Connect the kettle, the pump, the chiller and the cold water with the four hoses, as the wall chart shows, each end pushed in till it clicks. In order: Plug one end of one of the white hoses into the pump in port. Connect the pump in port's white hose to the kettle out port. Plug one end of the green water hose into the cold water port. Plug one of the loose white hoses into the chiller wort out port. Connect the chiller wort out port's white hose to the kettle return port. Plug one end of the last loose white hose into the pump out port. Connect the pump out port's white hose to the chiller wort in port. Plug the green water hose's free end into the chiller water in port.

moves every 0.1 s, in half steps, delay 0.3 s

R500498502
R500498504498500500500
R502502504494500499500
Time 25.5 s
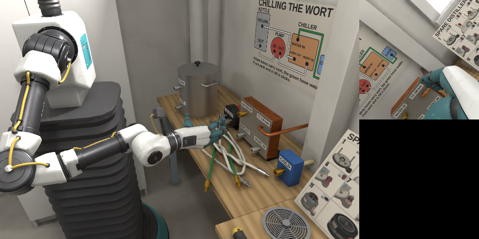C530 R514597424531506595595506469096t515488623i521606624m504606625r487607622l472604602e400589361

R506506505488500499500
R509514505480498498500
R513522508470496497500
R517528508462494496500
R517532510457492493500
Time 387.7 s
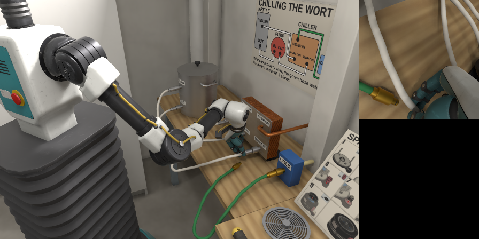C530 R556662461548586482456542579005t516535625i525553626m508556627r490540562l479540556e488604400

Rl500500498
Rr500501497l500501498
hold
Rl500501499
R520494507r499501499l500501499
R515494505
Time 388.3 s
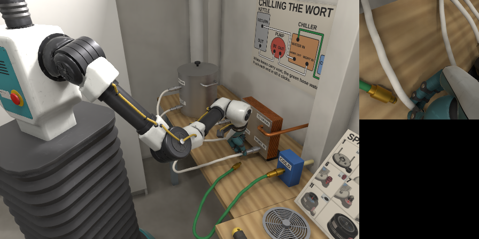C530 R556662461547586481456542579004t516535625i525553626m508556627r490541557l479540552e488604401

R507494501r500501499l500501499
R497496497r500502499
R490496497
R490496497
R493496496
R493496496
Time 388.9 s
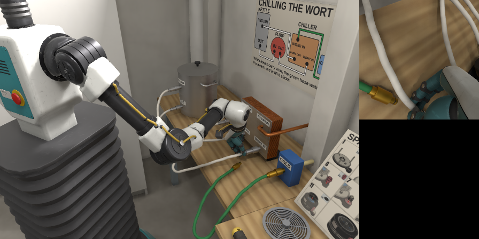C530 R555662461549585482456542580004t516535625i525553626m508556628r490543556l478542551e487605398

hold
hold
R498498499t504539481i494480491
R503500500t502528488i496489495m498485491r500499502l500499501
Rt500506496i499505498m499502496r500498505l501498505
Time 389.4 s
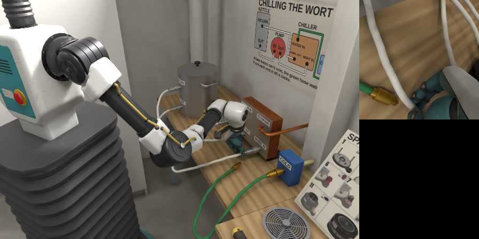C530 R555661461549585482456542580004t516535625i525553626m507556628r490543556l478542551e487605397

R498494499t499490499i500516499m499514498r500496507l500499505
R490480502t499486499i500516499m498516498r500498507l501499507
R479462506500502500500t499485501i499515500m499513500
R482448503500508500500t500493501i500506500m499505500r500501503l501499503
R488444495500516500500t500499500i500501500
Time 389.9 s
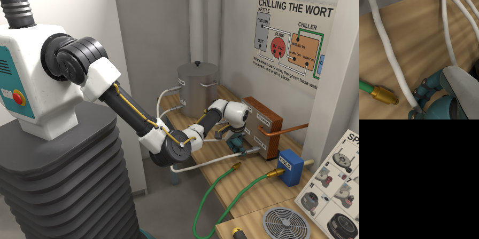C530 R555661461549585482456542579017t515532624i524564625m507564625r490540562l478540555e487605397

R497446492500520500500t500501500i500498500m500499500r500500501
R502452488500522500500
R505462488500520500500i500499500
R502470491500516500500
R498482496
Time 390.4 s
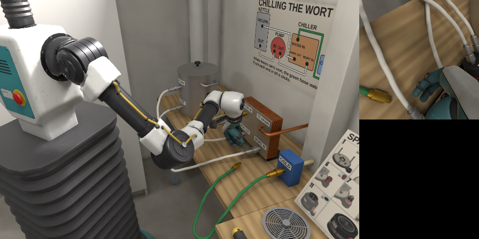C530 R552649460547585477466542584035t515522624i524572625m506572625r490540566l479539560e490601391

hold
hold
hold
hold
R501500493505494504500t500504500i500496500m500496500
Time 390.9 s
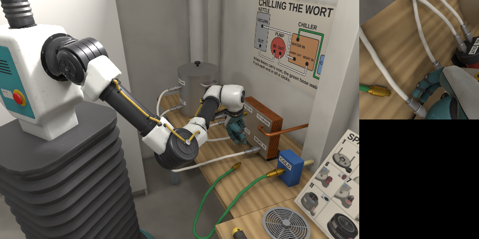C530 R553644458544585472474542587034t515522624i524571625m506572625r490540566l479539560e491599390

R500502484512490508500t501509498i500496499m500496499r500500499l500500499
R501506477515486510500t500503500i500497500m500497500r499500500l500500501
R500506479517484511500t501509498i499496499m500496499r500500499l500500499
R500506479517484511500t499497501i500502501m500501501r500500501l500500501
R500506479515484513500t500507498i500497499m500496499r500500499l500500499
R500508482515484513500t499495502i501501501m500501501r500500501l500500501
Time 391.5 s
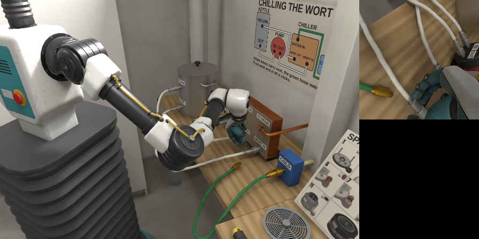C530 R553646455541590485463532587023t516529624i523567625m506567625r490540566l479539560e496590380

R501508483514484515500t500496501
R503510484514484515500
R503512487514486515500m500501500
R502514488511486515500
R502516491510486513500l500500499
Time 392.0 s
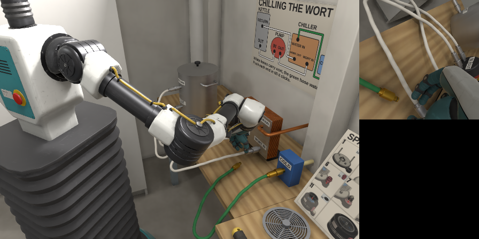C530 R553649450530595502448515584026t515526624i524567626m506567625r490540566l478539560e501580374

R502516494510486513500
R502516494510486513500
R502516491507486514500
R501512493505488512500l501500500
R498506499
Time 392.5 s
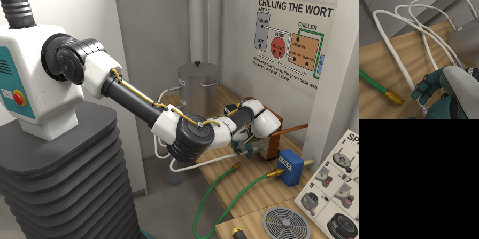C530 R554655448515597516435498576027t515526624i524567626m506568625r490540566l478539559e501584381

hold
hold
hold
R489510501500500500500
R479526503
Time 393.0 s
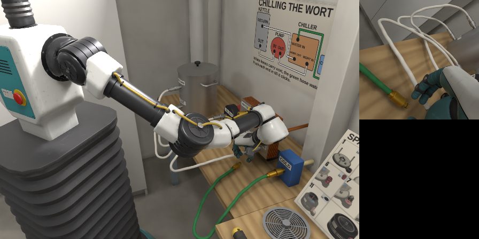C530 R554656448510598519432493573027t515526624i524567626m506568625r490540566l479539559e501586387

R474534506499500502500
R477528509
R482522511
R484520513
R488518511
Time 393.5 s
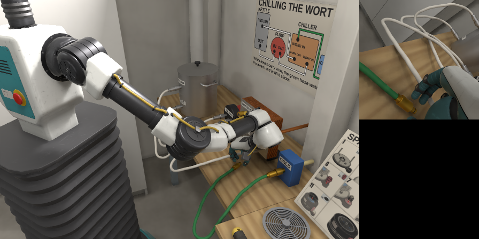C530 R550663449510598518432493573027t515526624i524567626m506567625r490540566l479539559e499590388

R491518508m500502501
R495520503m501503501
R494520500m501504501
hold
Rm500504501
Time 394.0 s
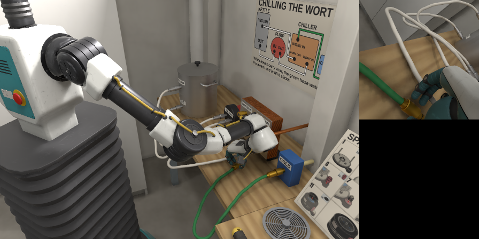C530 R548669451510598518433493573026t515526624i524567626m506566625r490540566l479539559e497593392

R499498502m500503501
Rt500505500i500494500m500496500
Rm500495500
Rt500505500i500493500m500495500
Rt500504500i500493500m500495500
Rt500499500i499498499m500494500
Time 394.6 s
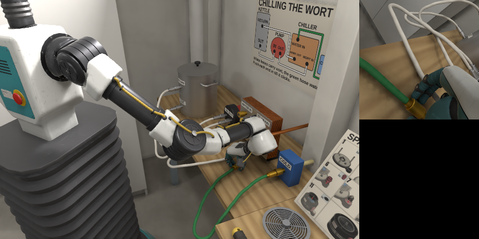C530 R548670451510598518432493573020t515529624i524563626m507565625r490540566l479539559e497594393

Rm500494500
Rt500507498i499493498m499497498
Rt502518495i499488497m499494496r500500497l500500498
Rt503527490i498484495m499490494
Rt503529489i497484494m499488494r500500497l501500497
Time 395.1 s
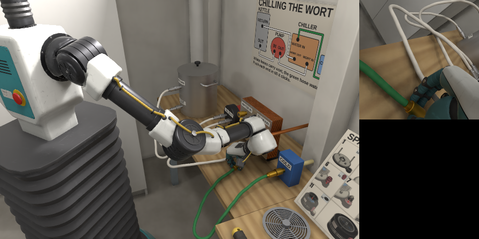C530 R548670451510598518432493573017t515528625i524561625m507560626r490540566l479539559e497594393

Rr500500497
R498484496503500503500r500500497l501501498
R499458489509500505500r500500497l500500498
R497434485515502507500r500500497l500500498
R490422487519506508500
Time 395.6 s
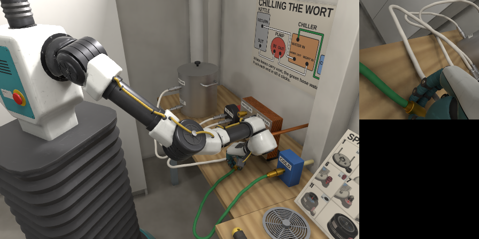C530 R548670451509598519432493573013t514531624i525558626m507560625r490540562l479539556e497594392

R481420497520508507500r500501497l500501498
R473424516520510504500
R469430534519514506500
R468440546516514506500r500501499l500501499
R472446558513516506500
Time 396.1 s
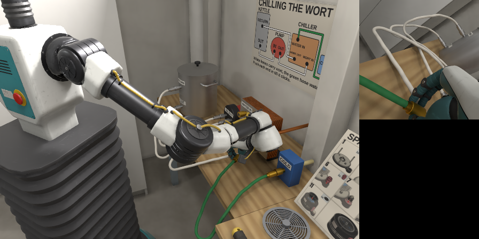C530 R545651450505594534437477574013t513531624i525558626m507561625r490540558l479540553e501579375

R474450564510516506500
R477456567509516508500r499501499l500501499
R481458571511516509500
R487464573509518511500
R492468574510518513500
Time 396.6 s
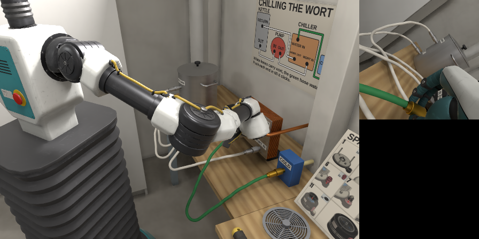C530 R539639464506590543448466579013t513531624i525558626m507561625r490541557l478541552e504570371

R504476572508516518500
R522486564507510522500
R537496550504506520500
R541504532
R531506519500500503500
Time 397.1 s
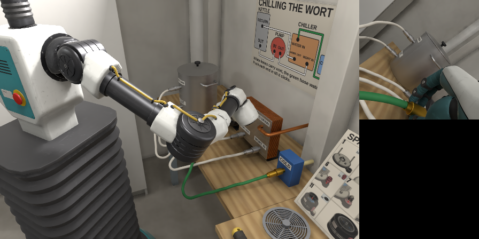C530 R538631482501587549466454582013t512531624i525557626m507561625r490542556l478542551e500585381

Rt507529489m499487494r500501499
R500498500500500500500
hold
hold
hold
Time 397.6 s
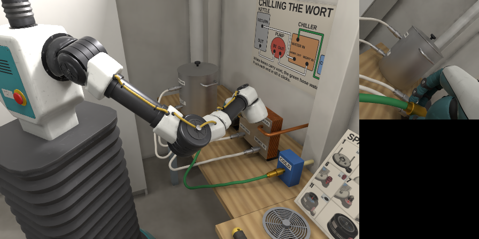C530 R545633489495586551470450582013t512531624i525557626m507561625r490543556l478542551e500590392

R500496500499506502500
R502496501499512502500
R502496501497514503500
R502498501497514503500
R503496503499512502500
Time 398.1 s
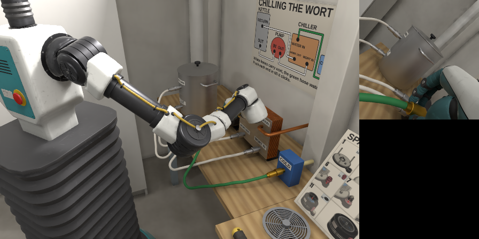C530 R546633489496586550473450583013t513531624i525557626m507561625r490543556l478542551e500590391

R502496501499512502500
R500496500
hold
hold
hold
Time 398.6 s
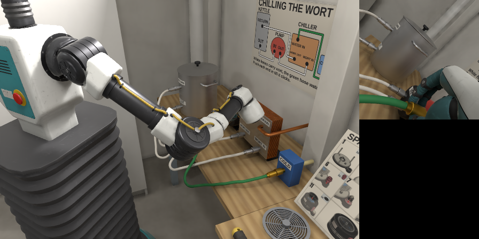C530 R547633489500587549484451586013t513531624i525557626m507561625r490543556l478542551e499590388

R502498501
R503498503
R503498503
R503496503
R503496503
R506496502
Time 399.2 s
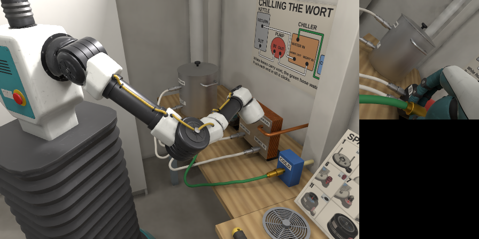C530 R548633489500587549484451586013t512531624i525557626m507561625r490543556l478542551e499590389

R506496502
R505496504t508529489
R503496503
hold
hold
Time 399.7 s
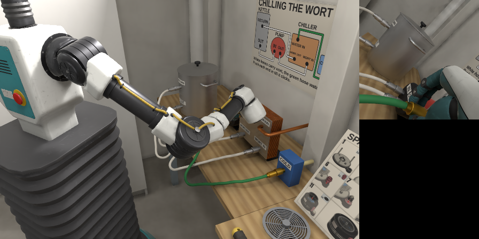C530 R550633490500587549483451586013t513531624i525557626m507561625r490543556l478542551e499591392

R502496501t507533486i495483493m498485493
R506496502499502502500t507535484i495482492m498484492
R510496503t507536484
R510496503498502499500i495481492m499483492
hold
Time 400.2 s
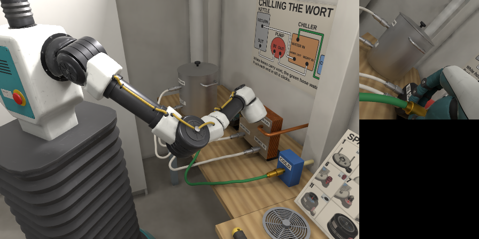C530 R550633490499587549484451586013t514531624i525558626m506561625r490543556l478542551e499591393

R504498501
hold
hold
R503498500t503519494i499489496m500491496
R500500497t500499500i500499500m500499500
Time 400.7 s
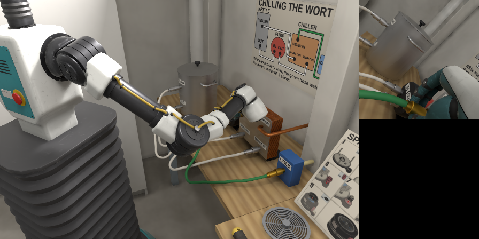C530 R551633491499587549484452586013t514531624i523559626m505561625r490543556l478542551e500591394

R490504494502494491500t500498500i500502500m500502500
R479506490506486484500t501500500i499501500m500501500
R474506491506484481500t501499500i499502500m500502500
R475502492506486484500t500496500i499503500m500503500
R478502492507488485500t501494500i500510499m500508499r500499504l501498503
R480500493506488487500t501496500i501507499m500506500l500499503
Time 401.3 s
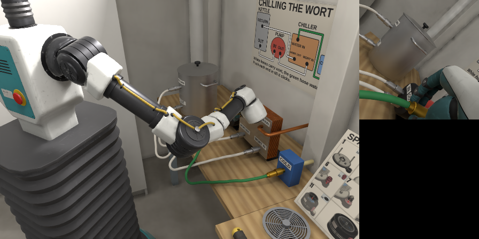C530 R548634489504586552473451583018t514529624i523561626m505564626r490543556l478542551e499591391

R483500496506488490500t501499500i501504499m501501500r500498507l501498505
R485500495505490491500i501500500r500499504l500499503
Rr500500502
Rr500500502l500500502
R497496500
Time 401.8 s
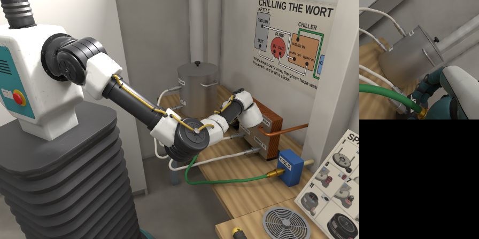C530 R544635488507582557459450577029t514525624i523569625m506569625r490540562l478540556e499590387

Rr500500502
Rr500500502l500500502
R497496503
R496496505t501505500i500494500m500495500l501499501
hold
Rt500505500i500494500m500495500
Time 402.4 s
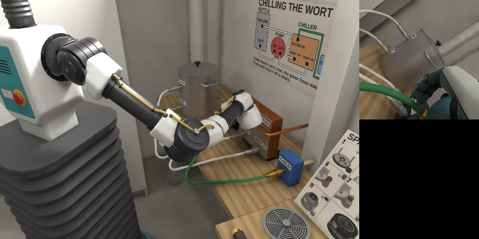C530 R544635488508582557459450576028t514525624i524569626m506568625r490541565l478540559e499590387

Rt500504500i500494500m500495500
Rt500504500i500494500m500495500
Rt500504500i500494500m500495500
Rt500505500i500494500m500495500
Rt500505500i500494500m500495500
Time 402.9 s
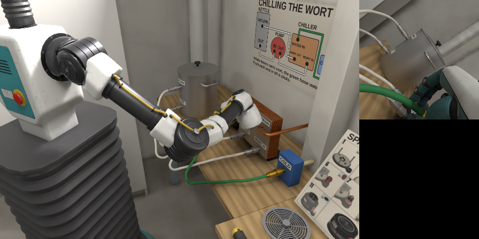C530 R544635488508582557459450576012t515532624i524559626m506560625r490540566l479539559e498590387

Rt500505500i500493499m500495500
Rt500502499i499492498m500494499
R499498502i499496499m500493499
R505494504m500492499
R512488505t500512497i498494498m499495497
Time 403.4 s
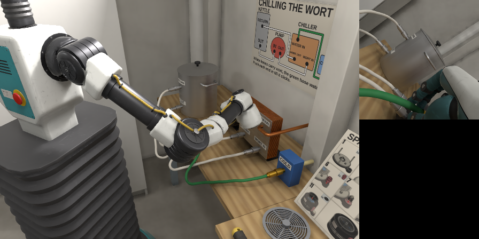C530 R544635488508582557459450576007t515532626i525554627m507556627r490540566l479539559e499590387

R519488506t502526491i496487495m498490493r500500498l500501498
R525490508t503538483i494481491m497483489r500500497
R528492511t504539481i494480490m498480488l501500497
R528492511r500500497l501501498
R522494508r500500497l501501498
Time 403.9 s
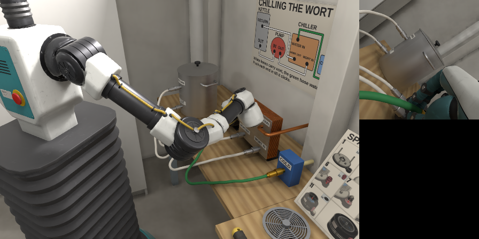C530 R545634489506582557459450576003t516535624i524551626m507555626r490540564l479540558e499591390

Rl500500498
R520492507t503536482r500500497l500500498
Rl500500498
Rr500501497l500501498
Rl500501498
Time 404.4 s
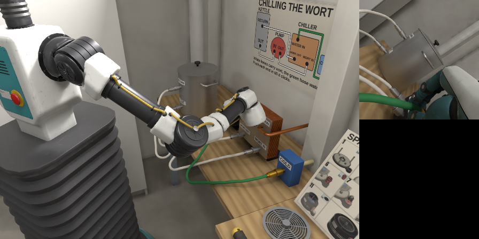C530 R546634489506582557458450576002t517536624i525551626m507555627r490540560l479540554e499591392

hold
R512494505r500501499l500501499
R504494501
R497494497
R488496495r499501499
R487496497i494481491
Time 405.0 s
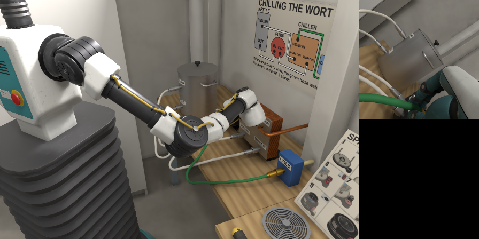C530 R546634489507582557458450576002t517536624i525551626m507555627r490542557l478542551e499591391

R488494498
hold
hold
hold
R496496499t503532485i496484493m499483490
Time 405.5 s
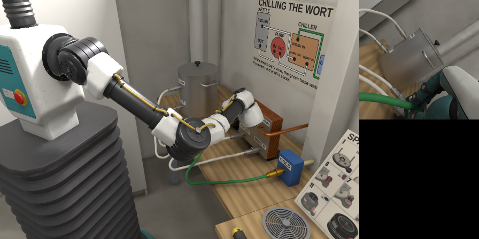C530 R545634489508582557459451577002t516536624i524552626m506555627r490543556l478542551e499590387

R500496500t501515494i499497498m500496495r500499502l500500501
Rt499494499i501513500m501511498r500498507l501499504
R498492499t500486500i502517500m501516499r500498509l501498505
R495478490t499484501i501517500m500516500
R494462479501502498500t500489501i500510499m500508500r500500504
R491450479500510500500t500497500i500503499m500502500l500500502
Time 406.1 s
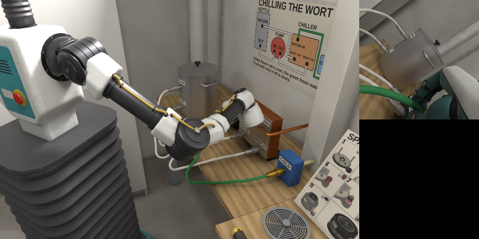C530 R545634489507582557459450576017t515531623i523562626m507564625r490540562l479541555e499590388

R490444487500516500500m500499500
R488446498500520500500t500501500l500500502
R489452504500522500500
R490462505500518500500
R492468506500514500500l500499501
